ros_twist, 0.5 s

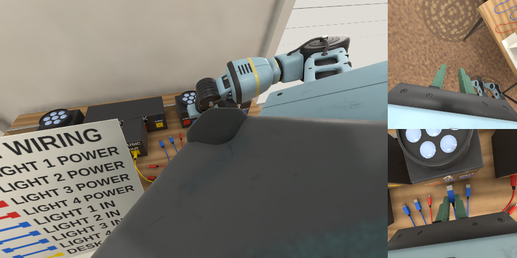R 376 -486 85, 27 -22 -94, -64 -77 0, 14. L 288 570 332, 35 0 -94, -1 -100 0, 30. Base. Head -58 48. Camera 140 -67 565, 36 -57 -74, -85 -53 0

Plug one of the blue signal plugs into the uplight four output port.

right_twist: {linear: {x: 0.019, y: -0.017, z: -0.066}, angular: {x: 0.00, y: 0.00, z: 0.00}}
right_gripper: {position: 0.000}
left_twist: {linear: {x: 0.000, y: 0.000, z: 0.000}, angular: {x: 0.00, y: 0.00, z: 0.00}}
left_gripper: {position: 0.030}
cmd_vel: {linear: {x: 0.000, y: 0.000}, angular: {z: 0.000}}
head: {pan: 0.00, tilt: 0.00}
